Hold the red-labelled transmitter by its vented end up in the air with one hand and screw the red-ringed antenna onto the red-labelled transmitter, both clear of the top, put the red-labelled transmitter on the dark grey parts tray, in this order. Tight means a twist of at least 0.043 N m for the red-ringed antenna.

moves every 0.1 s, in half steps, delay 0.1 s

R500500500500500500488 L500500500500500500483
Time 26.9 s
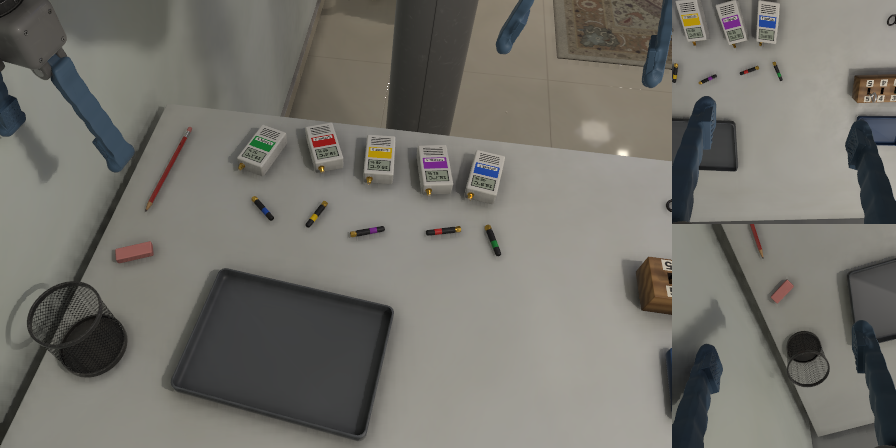C555 R423611354500600500593500464124e498571380 L554593364500600500593500464124e629542397

R501500496499502502500 L500500498498502500500
R506498490497502505476 L497500497498506500466
R511496479496506509500 L494502493494514501500
R518494465493508512480 L491504490490522502475
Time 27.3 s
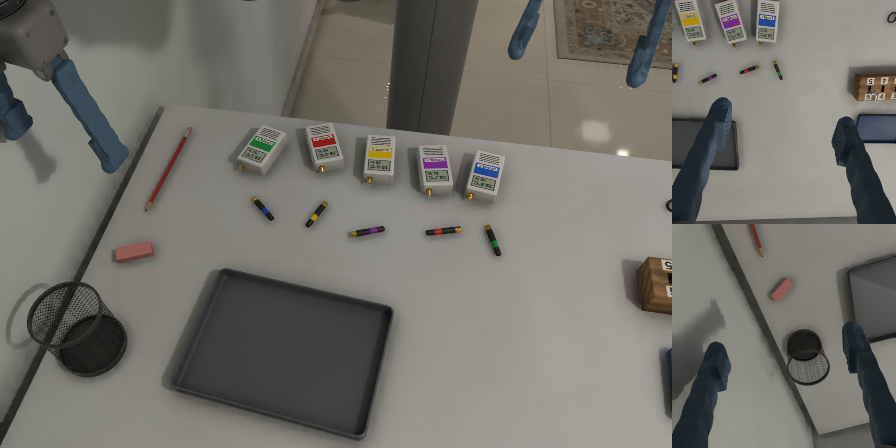C555 R423611353498600499593501463100e499572380 L554593364500600499593500462091e630542397

R525492450488512519500 L490506486486532501500
R531490434486514524487 L487508481482538502481
R538486422481518530500 L486508479480542501500
R543484411477520533487 L484510477480544501480
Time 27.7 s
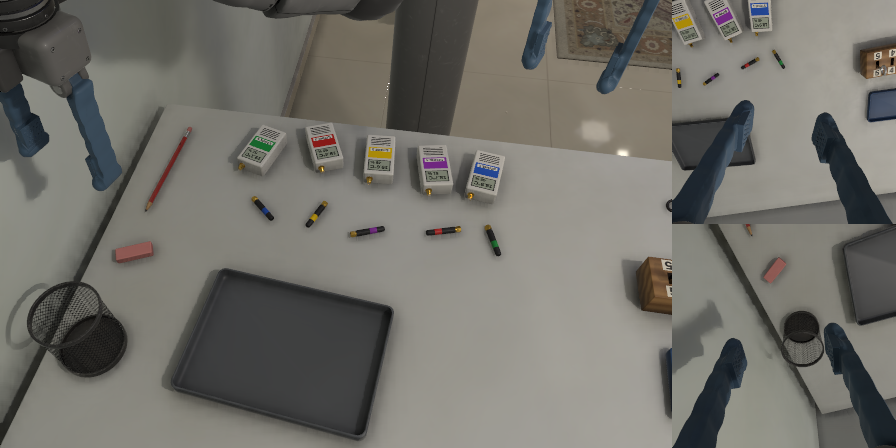C555 R427610347489599495590508458076e502579383 L552594362498600493586498449058e630546397

R550482403474522535500 L484508479480546501500e497552497
R551482400474522535488 L484510479481546499480e496556499
R552488402472520536500 L484510479479546497500
R549494409471518534500 L484510479479546497500
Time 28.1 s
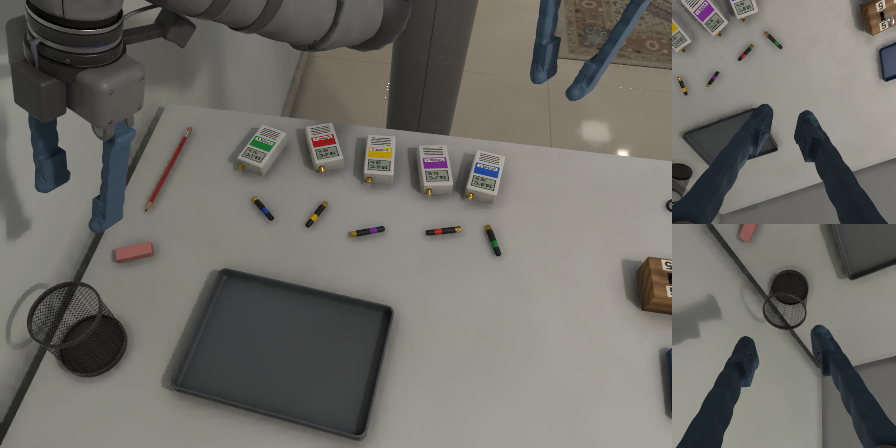C555 R435606330466593484580520444051e503593389 L549596358494598482568491428021e629554396

R545508425469510531500 L483510482480546495500
R542524444469502524500e481578548 L485512481480546495500
R535546468468492520500 L483512482480544493500
R531566490469484516500 L483514484479544491500
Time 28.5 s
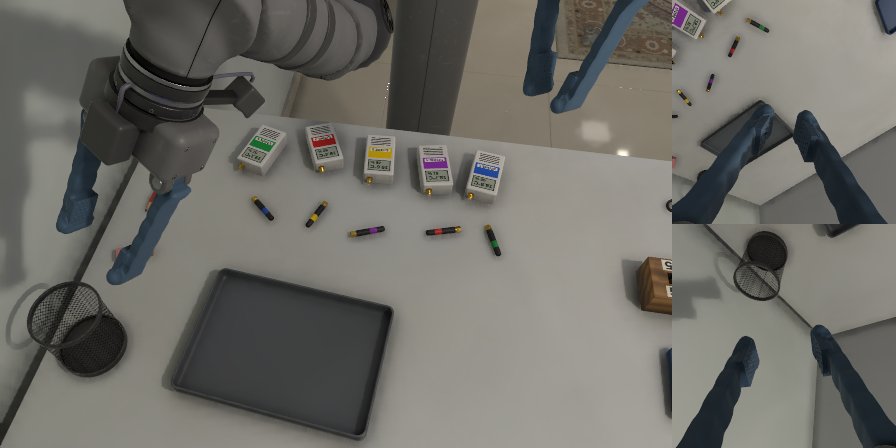C555 R442608318450582473573524436051e499605395 L547598355491596473547480414021e628561396

R526588514470474514500 L485512483479544491500e487550505
R521608534473466509500 L486514485481546488500e487552505
R523616550475460506500 L486514485481544488500e487552507
R524618562479458505500 L486514485482544486500e487548507
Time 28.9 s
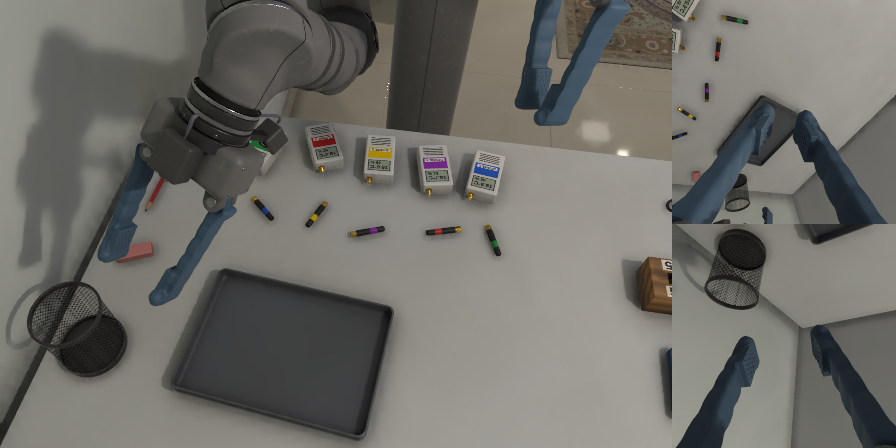C555 R446620319448574456578520441051e496623411 L545599352488593466526470408021e627570397

R530610571484458504500 L486514485482544486500
R539602579492460500500 L486516487482544484500
R547586589501462498500e481548645 L486516487482544484500
R556574599509464496500e483534628 L487516489481544482500
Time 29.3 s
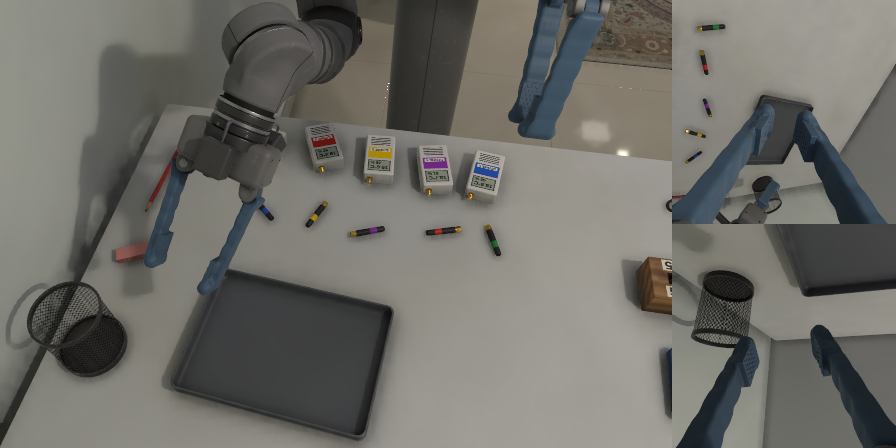C555 R452640331460567438591517461051e492639439 L542602350486590459497458409021e624577398

R564558608519466493500e481522606 L487518489483542482500
R575546615529468491500e480514585 L485520491484542479500
R580538620534468489500e476510568 L485520491484542479500
R583532625538468486500e470506559 L487520491484542479500
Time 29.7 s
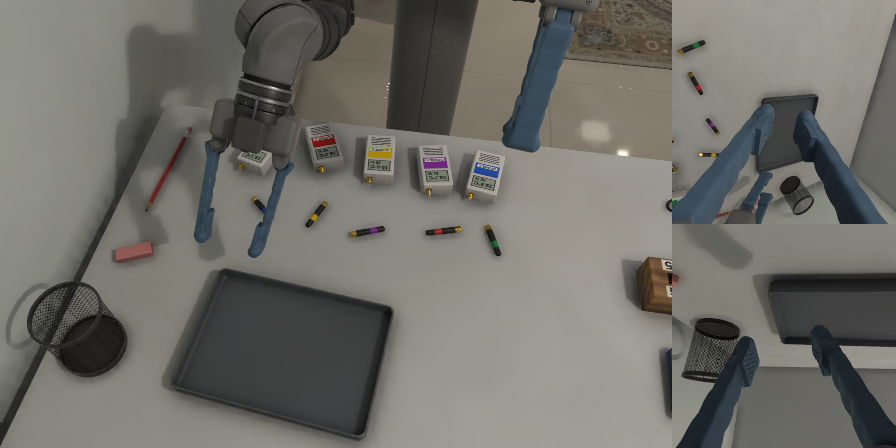C555 R461649346473573437596517478051e489644458 L540605348485588455474452416021e623583399

R584530627538466486500e462504555 L488520493484542477500
R584528627537466484500e455502551 L488520493486542477500
R580528622537468484500e448500546 L488520495488540476500
R574526613533470485500e444498541 L490518494489536480500
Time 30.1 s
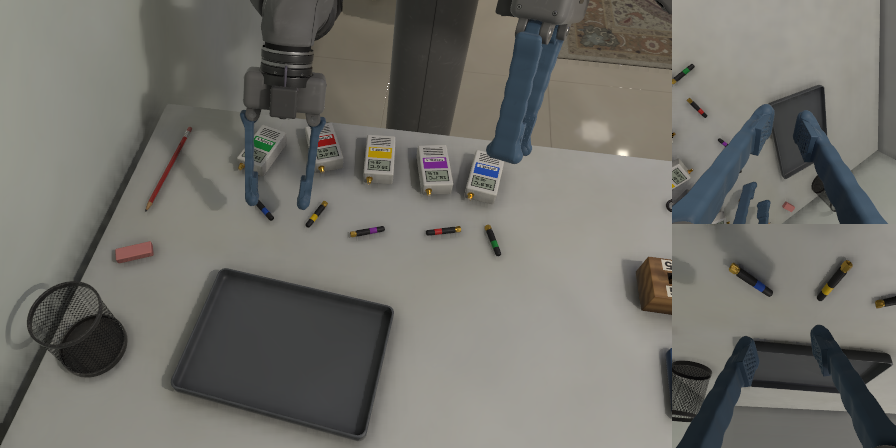C555 R476654369491587451599512502051e484645469 L538608347485586451446451431021e621587400

R566524599530474486500 L493516496492528484500
R556520585526476489500 L495512497493522487500
R543516565520482491500 L498508499
R531510548515486494500
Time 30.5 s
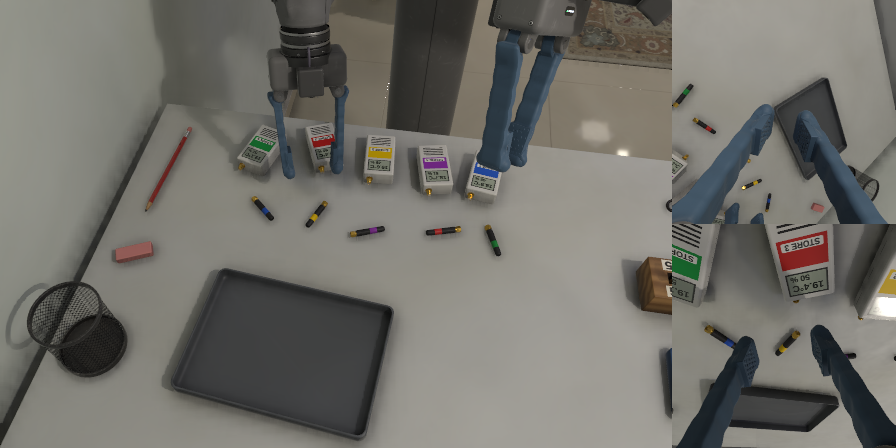C555 R485658384502593463599505516051e477645476 L537611346485585449432454443021e620589401

R518506531511492495500 L500502500500502498500
hold
hold
R502502500
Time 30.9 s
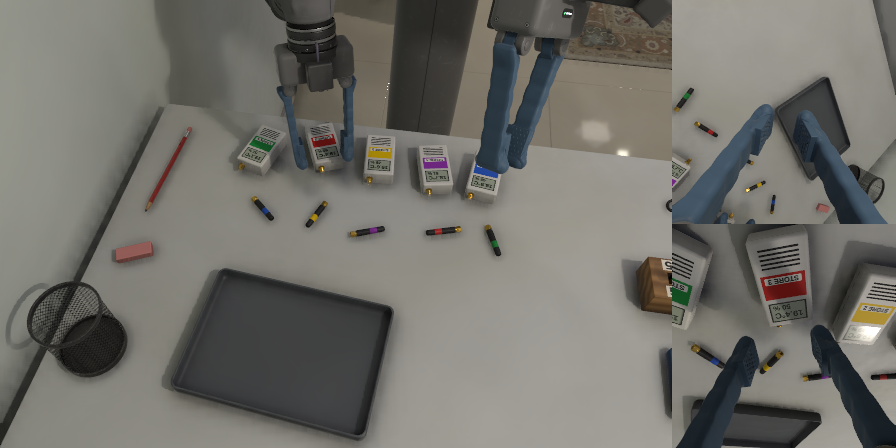C555 R490659391507595470597500523051e473644478 L537611346485585449430454445021e620589401

hold
hold
R503504505500500500503
R505508511502500500500
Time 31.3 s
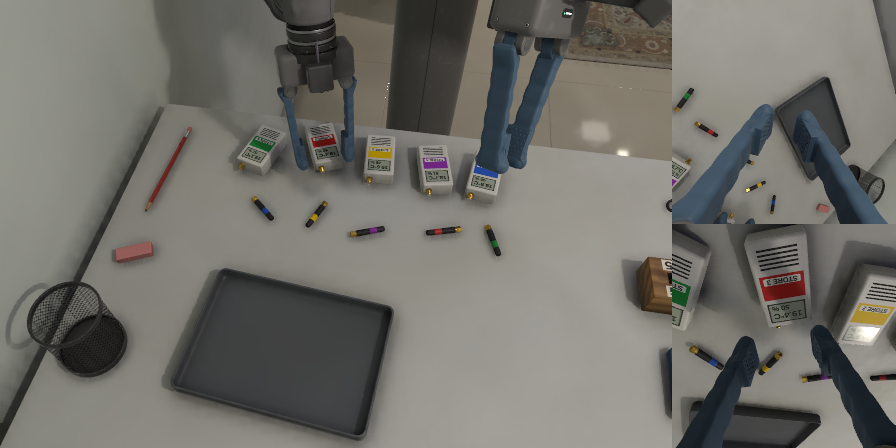C555 R490659390507595470597500523051e473644478 L537611346485585449430454445021e620589401

R506514523504500501500e496498517
R506520532509500502500
R500524539511500503500
R495526545515500502500
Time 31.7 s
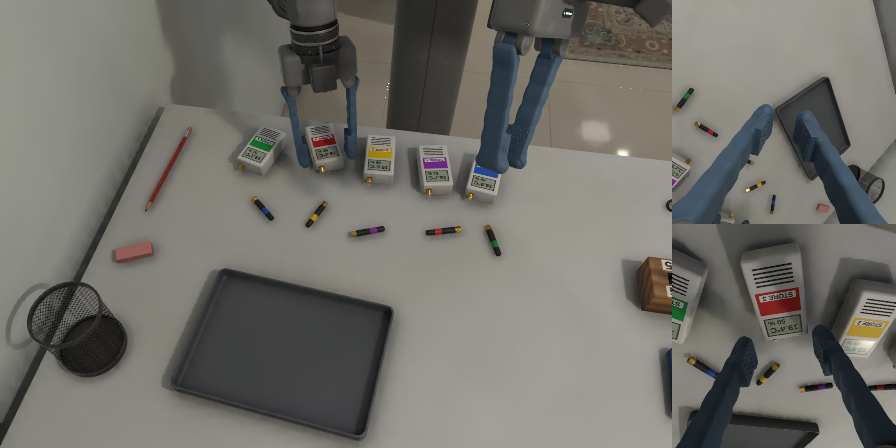C555 R491662394506596473597500523054e473644480 L537611346485585449430454445021e620589401

R491524546515500502500
R489522546515500502500
R491518546513500503500
R490514544511500503500e466490521
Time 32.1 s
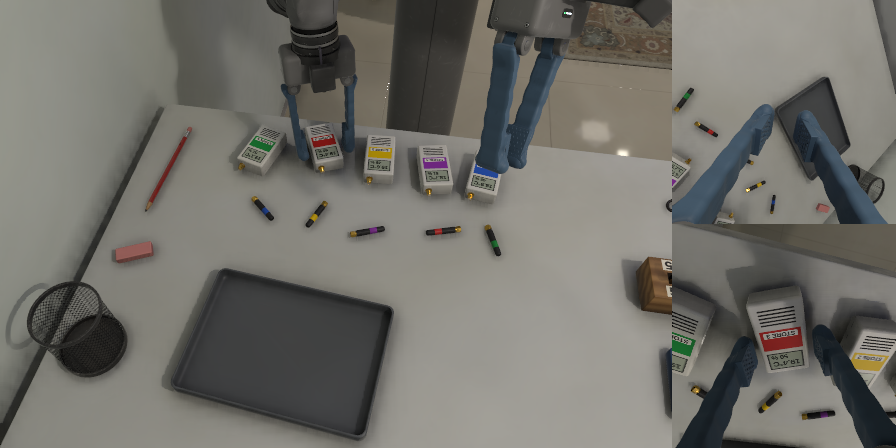C555 R490665400505598480597500523054e470643484 L537611346485585449430454445021e620589401

R491510537509500502500
R493508529507500502500
R496504517
hold
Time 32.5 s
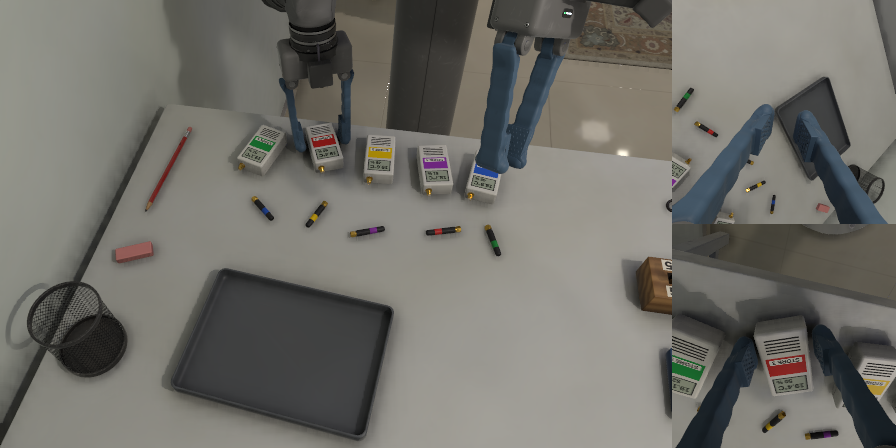C555 R488667407503599485597500523054e465642487 L537611346485585449430454445021e620589401

R499500504502500500500
hold
hold
R500500498500500500478
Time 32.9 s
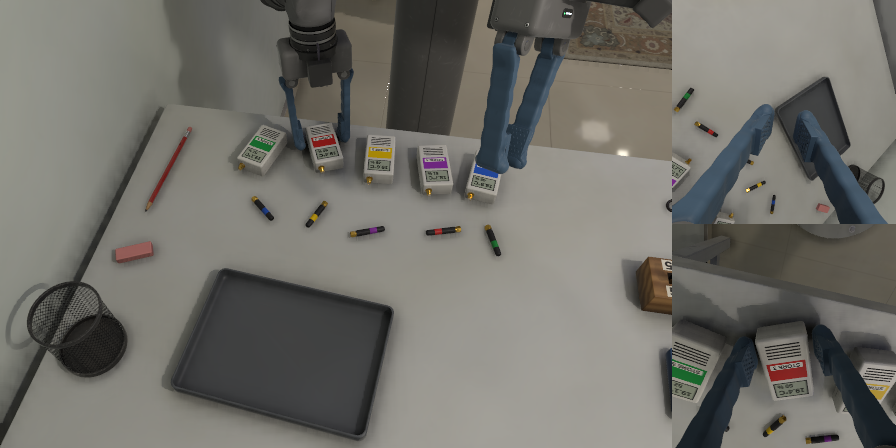C555 R488667408503599486597500523054e464641488 L537611346485585449430454445021e620589401

hold
hold
hold
hold
hold
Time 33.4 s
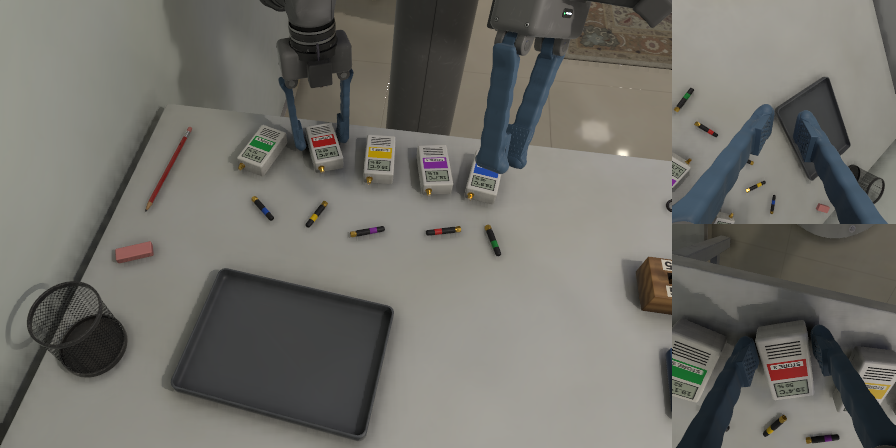C555 R488667408503599486597500523044e464641488 L537611346485585449430454445021e620589401

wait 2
R502498493498500499500 L498502500500504498500
R504494483496500499500 L498504500499508494500
R508486465489500497500 L496506501498516490500
R512478450485500498500 L496510501496524484500
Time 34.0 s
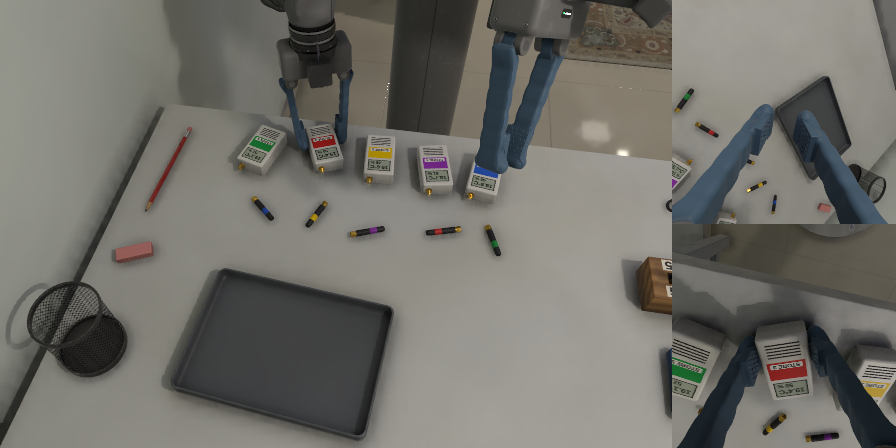C555 R488667407504599485597500523043e465642487 L536611346485585449429455446021e620589401

R516468434480500495500e544512468 L495514503495532481500
R519462421476500496500e545512460 L493518504494536477500
R520460415476500494500e548512455 L493520504493538473500
R519458413476500494500e550510452 L493522504495540472500
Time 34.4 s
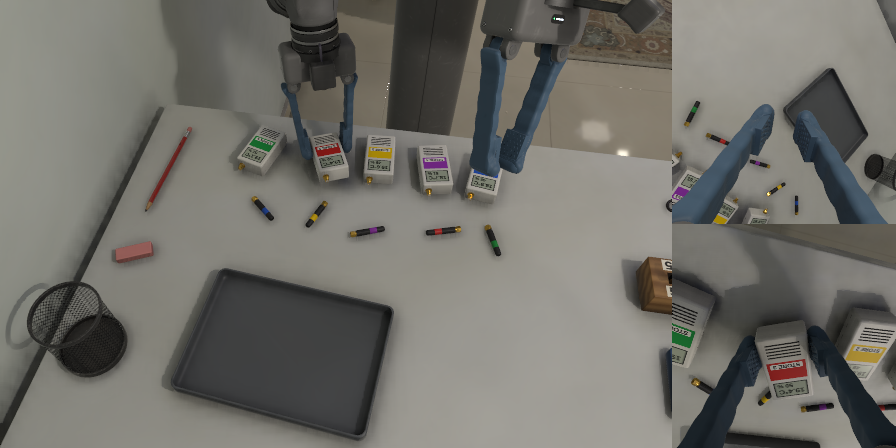C555 R490663399505597478597500523043e471643482 L536613346485585449419460457021e620589401

R514456410476496496500e539508443 L493524504495542470500
R509452407477490500500e524506432 L493526504497542472500
R499450399479482505500e499502416 L491528504497540472500
R489446391480474509500e479496402 L493530506499540471500
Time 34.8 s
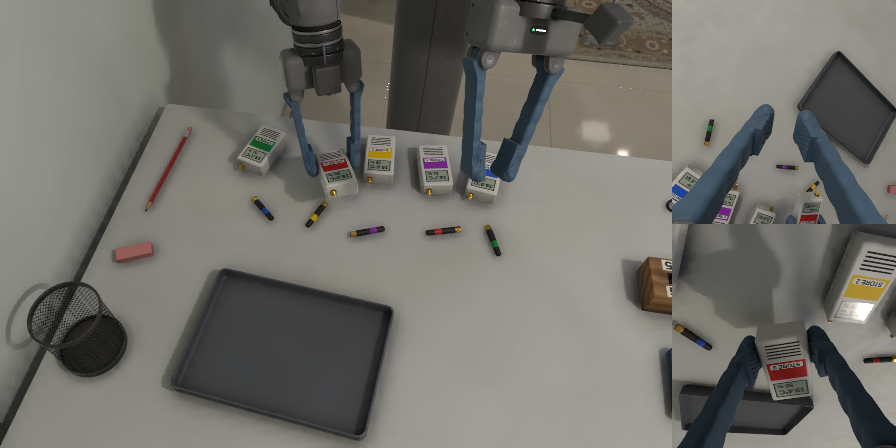C555 R493657385509593466597500524043e477645473 L535617347487585450406473478021e618589401

R477442384479468514500e462490392 L493530506501540471500
R470440380479462516500e456482390 L494528508503540470500
R467440378480460518500 L494530510503540470500
R465440377480458519500 L494530510505540472500
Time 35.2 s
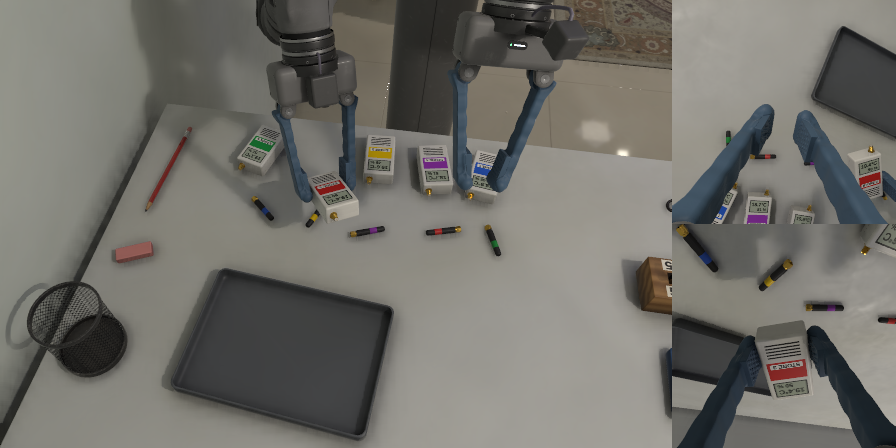C555 R491648367509590457592508537043e472644455 L533621348490587452401489500021e616589400

R465440377481458521500e468466397 L494530510505540472500
R465440379481458523500e469462403 L494530510507540471500
R468444389483462521500e482464412 L495532512509540471500
R471450402484468518500e510470427 L497532513510540473500
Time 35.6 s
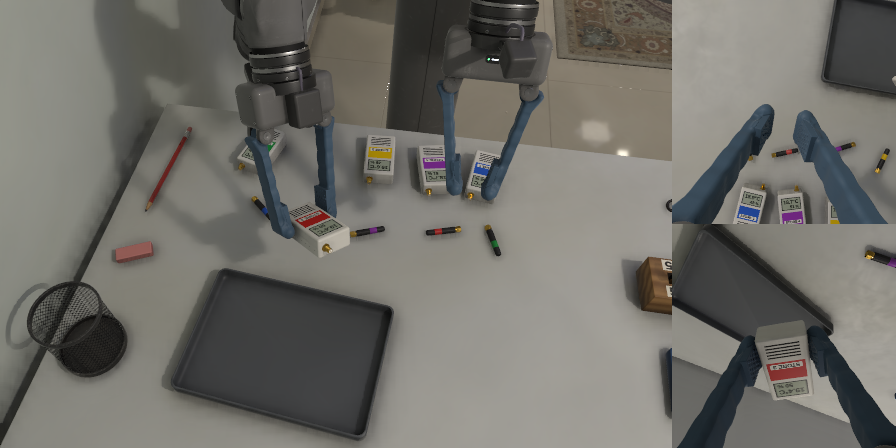C555 R484638345510586450578525558043e465638438 L532627349495590456404507526021e614588399

R479460425487476514500e531480445 L498532515512540474500
R484472446490482511500e542488463 L498534517514540474500
R493486471493490506500 L498534517516540473500
L498534517516540475500
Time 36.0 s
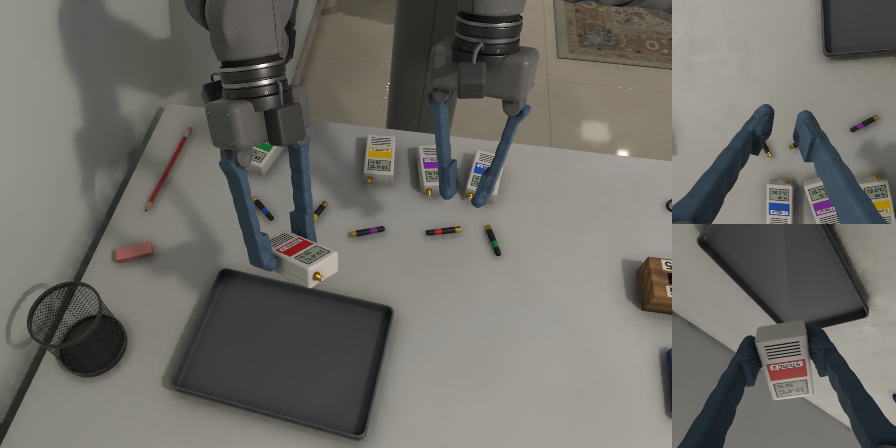C555 R480631331512583445565535567043e468634427 L532632352500593463414519547021e611587399

R499500496 L498534517516540475500
L499534519519538477500
L497534519519538477500
L499534521521538478500
